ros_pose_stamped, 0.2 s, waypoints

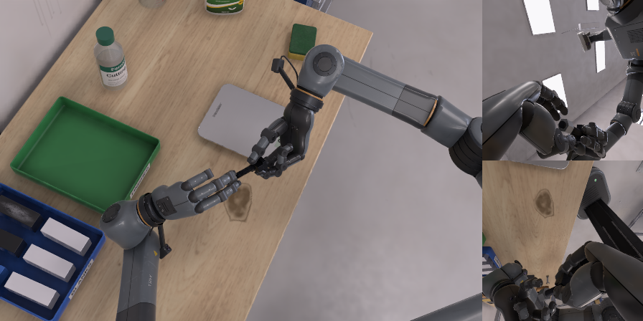R 499 192 252, -36 93 -5, -45 -22 -87, 7, tips 16 37 123, 25 60 124, 6 60 123, -14 43 57. L 478 258 251, 23 -97 1, 44 10 -89, 35, tips 16 -21 123, 26 -72 124, 6 -73 125, -13 -40 67. Camera 88 456 1223, 39 -22 -89, -35 -93 8
right_pose: {position: {x: 0.4985, y: 0.1915, z: 0.2523}, orientation: {x: -0.723, y: 0.058, z: 0.295, w: 0.622}}
right_gripper: {position: 0.0071}
right_thumb: {thumb_x: 0.0165, thumb_y: 0.0367, thumb_z: 0.1230}
right_index: {index_x: 0.0247, index_y: 0.0604, index_z: 0.1239}
right_middle: {middle_x: 0.0056, middle_y: 0.0604, middle_z: 0.1235}
right_ring: {ring_x: -0.0136, ring_y: 0.0431, ring_z: 0.0568}
left_pose: {position: {x: 0.4780, y: 0.2576, z: 0.2514}, orientation: {x: 0.083, y: 0.699, z: -0.666, w: 0.246}}
left_gripper: {position: 0.0348}
left_thumb: {thumb_x: 0.0165, thumb_y: -0.0212, thumb_z: 0.1232}
left_index: {index_x: 0.0258, index_y: -0.0721, index_z: 0.1241}
left_middle: {middle_x: 0.0056, middle_y: -0.0729, middle_z: 0.1247}
left_ring: {ring_x: -0.0131, ring_y: -0.0404, ring_z: 0.0666}

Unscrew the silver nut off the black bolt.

right_pose: {position: {x: 0.4962, y: 0.1922, z: 0.2508}, orientation: {x: -0.662, y: 0.220, z: 0.451, w: 0.557}}
right_gripper: {position: 0.0003}
right_thumb: {thumb_x: 0.0195, thumb_y: 0.0604, thumb_z: 0.1131}
right_index: {index_x: 0.0248, index_y: 0.0479, index_z: 0.1196}
right_middle: {middle_x: 0.0056, middle_y: 0.0498, middle_z: 0.1184}
right_ring: {ring_x: -0.0135, ring_y: 0.0432, ring_z: 0.0568}
left_pose: {position: {x: 0.4788, y: 0.2565, z: 0.2529}, orientation: {x: 0.247, y: 0.659, z: -0.590, w: 0.395}}
left_thumb: {thumb_x: 0.0166, thumb_y: -0.0215, thumb_z: 0.1230}
left_index: {index_x: 0.0261, index_y: -0.0723, index_z: 0.1242}
left_ring: {ring_x: -0.0132, ring_y: -0.0405, ring_z: 0.0666}
